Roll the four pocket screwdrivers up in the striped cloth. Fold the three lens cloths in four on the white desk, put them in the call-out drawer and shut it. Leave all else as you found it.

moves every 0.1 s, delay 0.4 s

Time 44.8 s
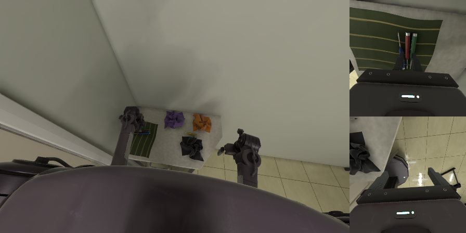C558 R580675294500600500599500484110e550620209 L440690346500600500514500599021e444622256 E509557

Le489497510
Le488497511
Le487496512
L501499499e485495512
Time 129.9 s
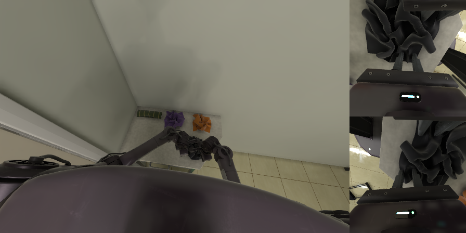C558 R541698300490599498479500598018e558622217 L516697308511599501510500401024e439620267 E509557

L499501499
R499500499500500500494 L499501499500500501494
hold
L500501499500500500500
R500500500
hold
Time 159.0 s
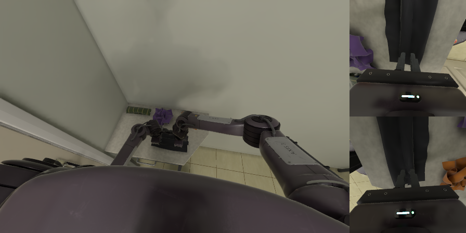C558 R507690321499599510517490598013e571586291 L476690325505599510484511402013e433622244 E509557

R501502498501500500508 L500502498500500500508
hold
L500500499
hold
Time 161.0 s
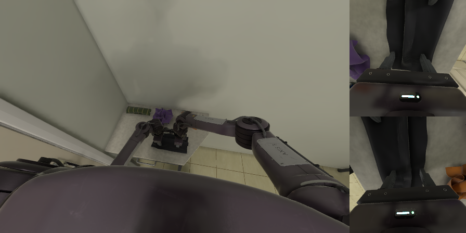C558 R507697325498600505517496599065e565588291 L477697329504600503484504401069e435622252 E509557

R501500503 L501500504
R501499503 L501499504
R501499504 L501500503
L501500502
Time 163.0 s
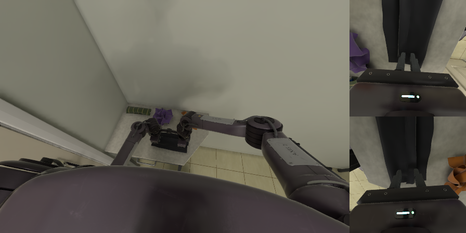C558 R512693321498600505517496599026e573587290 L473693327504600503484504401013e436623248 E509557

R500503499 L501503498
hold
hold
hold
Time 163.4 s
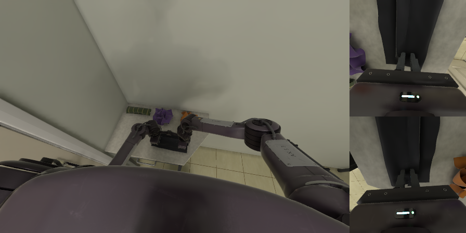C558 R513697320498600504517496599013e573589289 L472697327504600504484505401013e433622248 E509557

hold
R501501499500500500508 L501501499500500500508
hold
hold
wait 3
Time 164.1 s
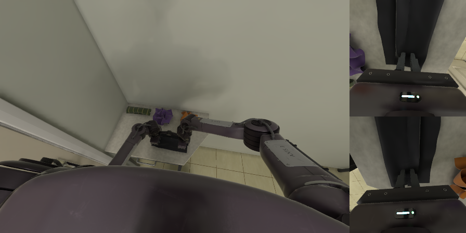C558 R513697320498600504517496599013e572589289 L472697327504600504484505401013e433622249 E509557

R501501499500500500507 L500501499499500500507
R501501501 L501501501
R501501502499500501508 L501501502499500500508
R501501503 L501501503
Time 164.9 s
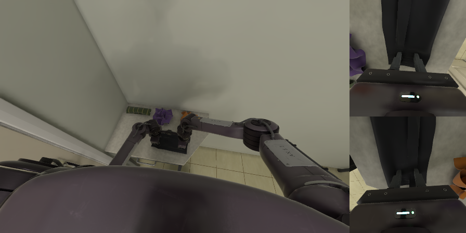C558 R513697321497600503517497599036e571589290 L472697328504600503484503401036e434622250 E509557

R501500503 L501501503
R501500504 L501501503
R501501503500500500500 L501501503
hold
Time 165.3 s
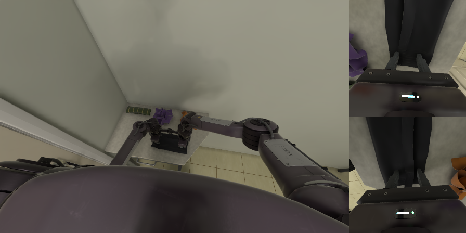C558 R513697323497600502517498599050e571589290 L473697329504600502484502401050e435622252 E509557

R501500500
hold
hold
R501496500 L500497500
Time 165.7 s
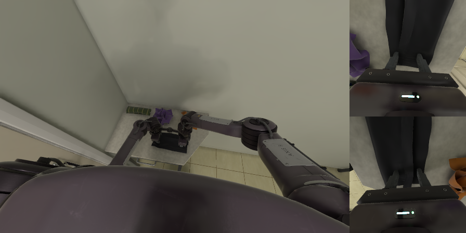C558 R513697324497600502517499599050e570589290 L473697331504600501484502401050e436622254 E509557

R501492500501500500497 L500493500500500500497
R501494500500500499500 L501494505500500501500
R501498500499500498494 L502497509500500502494
R500499501499500498500 L503499512500500502500
R501500502499500498500 L502500511500500502500
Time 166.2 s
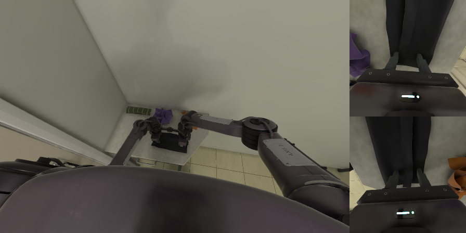C558 R514696324497600502517498599050e570588290 L473697331504600501484502401050e436622253 E509557

R501502501 L502501507
R501503499 L501502502
R501503498 L500503499
R501503499 L500503499
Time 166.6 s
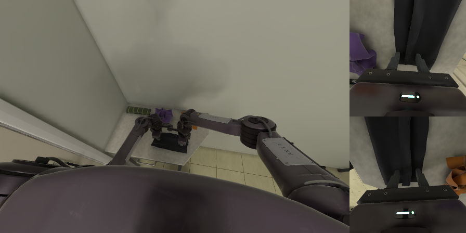C558 R514696325500600501517499599044e569588291 L474696335501600501484501401044e438622257 E509557

hold
hold
hold
hold
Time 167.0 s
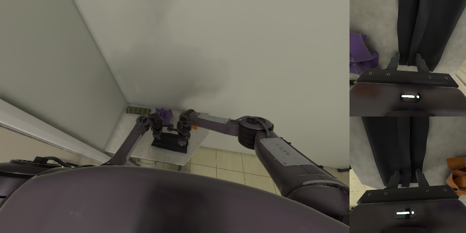C558 R514697325500600500517500599044e567588291 L474697337501600501484501401044e438621260 E509557

hold
R500500500
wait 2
R500499501 L501500500
R501499502 L501500502
R501500503 L501500503
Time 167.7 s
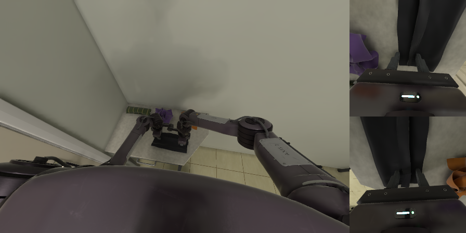C558 R514698325500600500517500599044e567588291 L474697337501600501484501401044e438621260 E509557

R501500503 L501500503
R501499502 L501500502500500500500
R501499502 L501500502
L501499502
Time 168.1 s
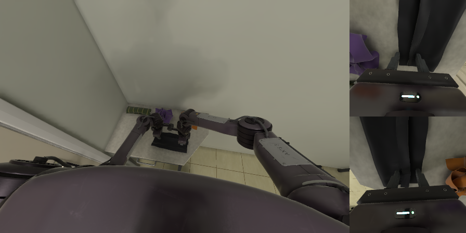C558 R514697326500600500517500599044e566588291 L474697338500600501484501401044e438621261 E509557

R501498501e496496503 L501498501
R501497500 L500497500
R501496500 L500497500
R501497499 L501496500
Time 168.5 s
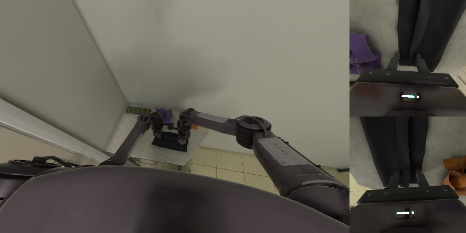C558 R514697328500600500517500599044e565588291 L474697339500600501484501401044e438621262 E509557

R501496501 L501496501
R501496501 L501496501
R501496501 L501496501
R500497501 L501496501
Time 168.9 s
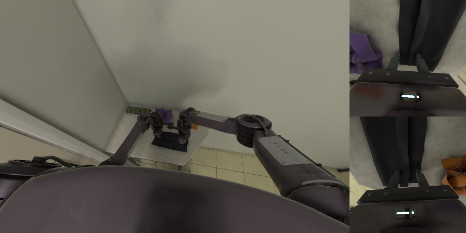C558 R514697328500600500517499599044e565587292 L474697339500600501484501401044e439621262 E509557

R500497501 L501496501
R501496500 L501496501
R501496500 L500497501
L500498500
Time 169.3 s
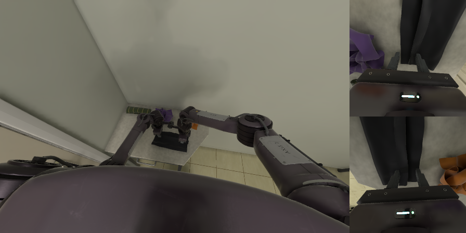C558 R515695329500600500517500599044e566586292 L474695340500600501484501401044e439621263 E509557

hold
hold
hold
hold
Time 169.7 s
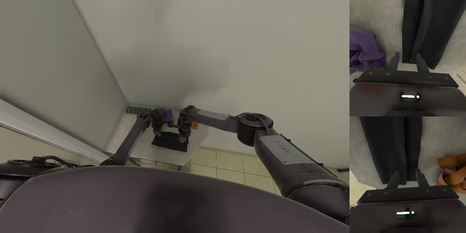C558 R514694330500600500517499599044e566586292 L475694341501600501484501401044e440621263 E509557

R501499499
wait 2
R499498489500501500497 L497498488500501500497
R498497479500502501494 L495497476500502500494
R497497475500502501500 L495497471500502499500
R498496475500502501491 L496497472500502499491
R498497476500502501500 L496497472500502499500
R498499478500502501500 L495499475500502500500
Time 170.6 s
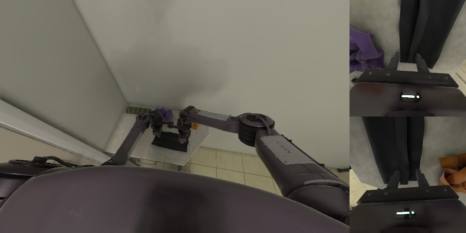C558 R514694326500600500518500598044e567586291 L474694338501600501483501401044e440621261 E509557

R498505486 L497506485
R499511495 L499511495
R500511500 L500510500
R500507500 L501506500
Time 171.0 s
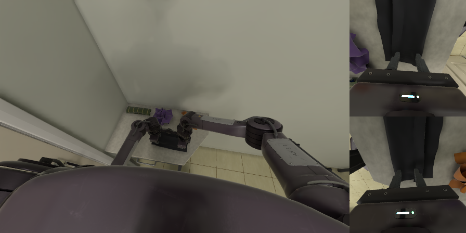C558 R513693317499600500521500598035e573587290 L471693326502600501480501402044e437623250 E509557

R501504499 L500504499
R501503498 L500503498
hold
hold
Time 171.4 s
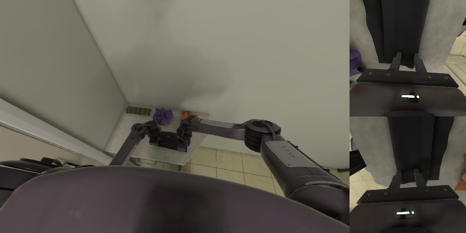C558 R512697315498600500522500598035e573590288 L471697324502600501479501402035e434622248 E509557

R501501499500500500493 L500501499500500499494
hold
L500501498500500500493
R501501499500500500504 L500501499500500500504
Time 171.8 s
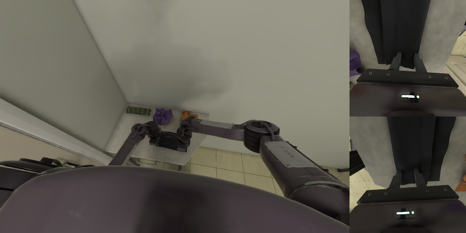C558 R512698315498600500521500598035e572590288 L471698324502600501479501402035e433622249 E509557

hold
L501501499
R501501499500500500495 L501501499500500500494
hold
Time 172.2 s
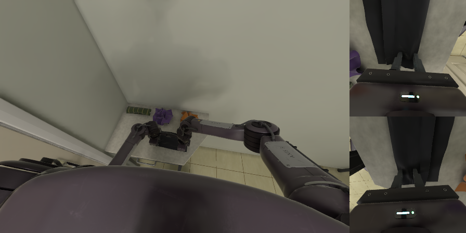C558 R512698315498600500521500598028e572590289 L471698324502600501479501402028e433622249 E509557

R501501499500500500494
hold
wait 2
R501501499500500500494 L500501499500501500495
hold
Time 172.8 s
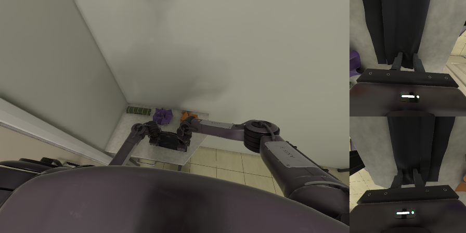C558 R512698315498600501521500598029e572590289 L471698324502600500479501402029e433622249 E509557

L500501499500500500500
R501501499500500500493 L500501499500500500493
hold
hold
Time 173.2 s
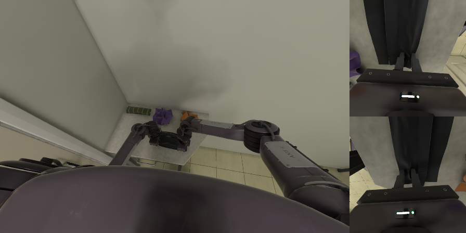C558 R512698315498600500521500598018e572590289 L471698324502600500479501402018e433622249 E509557

hold
R501501499500501500496 L500501499500500500496
hold
hold
R501501499500500500495 L500501499500500500495
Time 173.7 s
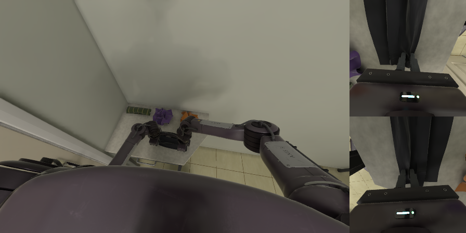C558 R512698315498600500521500598011e572590289 L471698324502600500479501402012e433622249 E509557

hold
hold
hold
hold
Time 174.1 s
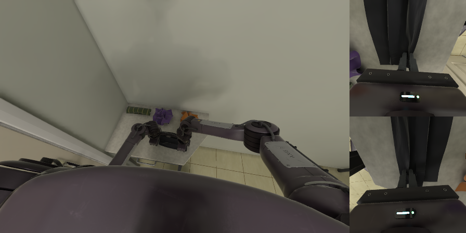C558 R512698315498600500522500598005e572590288 L471698324502600500479501402006e433622249 E509557

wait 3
R501496500 L501496499
R501491500 L501492499
R500488500 L500489499
R500487499 L500488499
R501487499 L501487500
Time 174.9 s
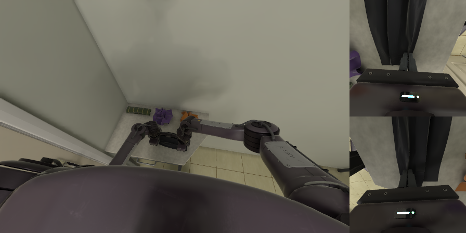C558 R512698315498600500522500598002e572590288 L471697324502600500479501402002e433622249 E509557

R501488500e502492505 L501487501
R501485503 L501485502
R501482505 L501483504
R501481506 L501481506
